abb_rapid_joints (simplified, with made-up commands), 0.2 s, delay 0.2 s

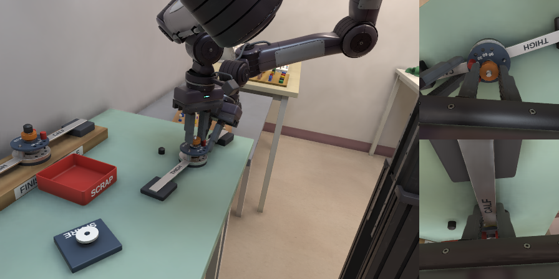R joints -6 15 -18 85 -53 -36 -10, 366 -40 861, 12 57 -81, -98 21 0, 18. L joints 40 15 -72 79 -79 -47 109, 376 15 907, 0 1 -100, 53 85 1, 26. Torso joints 945. Base. Camera 173 656 1224, 23 -87 -43, -95 -30 11
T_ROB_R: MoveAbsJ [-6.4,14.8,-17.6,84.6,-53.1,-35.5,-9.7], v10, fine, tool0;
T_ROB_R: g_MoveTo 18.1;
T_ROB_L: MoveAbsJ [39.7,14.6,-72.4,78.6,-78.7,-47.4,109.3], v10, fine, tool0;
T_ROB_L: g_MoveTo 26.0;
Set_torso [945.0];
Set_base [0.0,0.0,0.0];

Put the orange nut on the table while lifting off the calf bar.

T_ROB_R: MoveAbsJ [-6.3,14.7,-17.8,84.4,-53.1,-35.9,-9.7], v10, fine, tool0;
T_ROB_R: g_MoveTo 0.0;
T_ROB_L: MoveAbsJ [37.3,14.4,-68.5,78.9,-80.0,-50.1,132.6], v80, fine, tool0;
T_ROB_L: g_MoveTo 0.0;
